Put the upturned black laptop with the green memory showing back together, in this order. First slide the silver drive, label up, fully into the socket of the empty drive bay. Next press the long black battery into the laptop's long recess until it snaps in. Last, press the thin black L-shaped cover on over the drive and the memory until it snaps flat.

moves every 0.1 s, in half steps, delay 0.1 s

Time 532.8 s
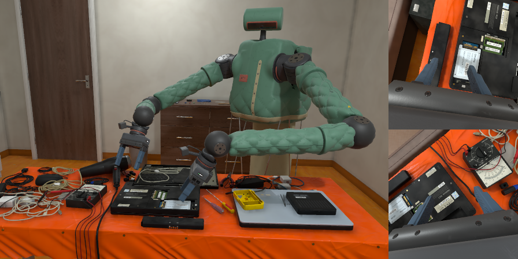C513 R434598514475585453411500546095e440561665 L492610472448585502504500600063e647554495

R427458580 L475514454
R439476572 L488514474
R454490554 L496508488
R470496537
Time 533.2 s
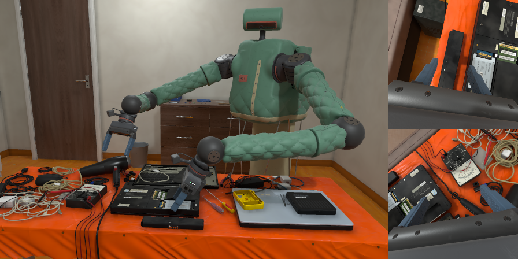C513 R420591530476585453411500546110e433556681 L487612463449586502503500600063e638555495

R482498521
hold
R497498504
L501498502
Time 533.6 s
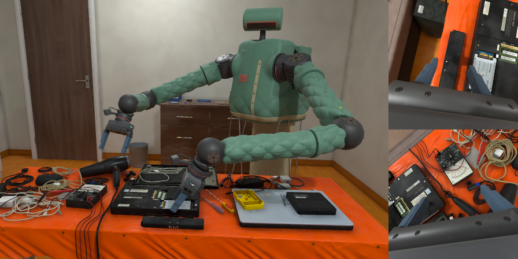C513 R417591533476585453411500546110e431555685 L487613463448586502503500600063e638555495

hold
L500496504
hold
R501498502
hold
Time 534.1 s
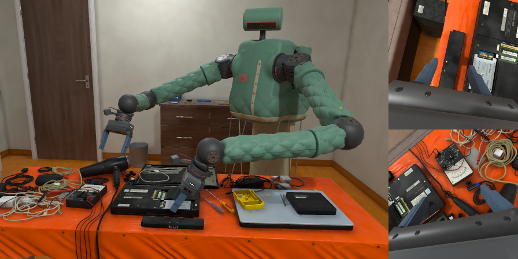C513 R417591533476585453411500546110e431555685 L487613463448586502503500600063e638555495

hold
R502498504
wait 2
L496504502
L492514502
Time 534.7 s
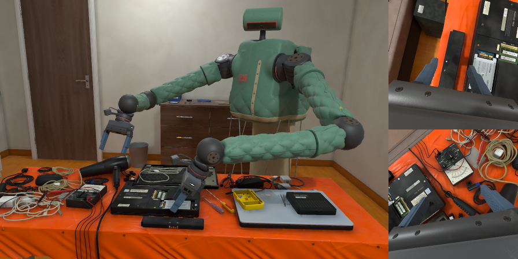C513 R417591533476585453411500546110e431555685 L487613463448586502503500600063e638555495

R501498502 L488534504499502498500
L488546502
L492550502
L497540504
